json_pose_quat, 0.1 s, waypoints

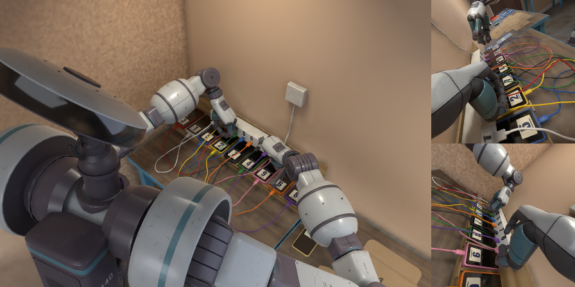R 650 -184 154, 44 15 -89, 53 75 39, 17, tips 24 31 134, 25 85 135, 9 54 93. L 739 50 98, -2 5 -100, 28 96 4, 0, tips 26 -48 134, 29 -65 136, 9 -55 80. Base. Camera -256 -379 1177, 62 29 -72, 41 -91 -1
{"right": {"position": [0.650, -0.184, 0.154], "rotation": [0.188, 0.319, 0.917, 0.148], "gripper": 0.017, "thumb": [0.024, 0.031, 0.134], "index": [0.025, 0.085, 0.135], "middle": [0.009, 0.054, 0.093]}, "left": {"position": [0.739, 0.050, 0.098], "rotation": [0.012, -0.141, -0.990, -0.022], "gripper": 0.000, "thumb": [0.026, -0.048, 0.134], "index": [0.029, -0.065, 0.136], "middle": [0.009, -0.055, 0.080]}, "base": [0.000, 0.000, 0.000]}

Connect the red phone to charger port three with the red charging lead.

{"right": {"position": [0.651, -0.185, 0.153], "rotation": [0.187, 0.316, 0.919, 0.144], "gripper": 0.018, "thumb": [0.024, 0.032, 0.134], "middle": [0.009, 0.054, 0.092]}, "left": {"position": [0.735, 0.051, 0.100], "rotation": [0.024, -0.122, -0.992, -0.019], "thumb": [0.026, -0.063, 0.125], "index": [0.031, -0.051, 0.127], "middle": [0.009, -0.056, 0.080]}}
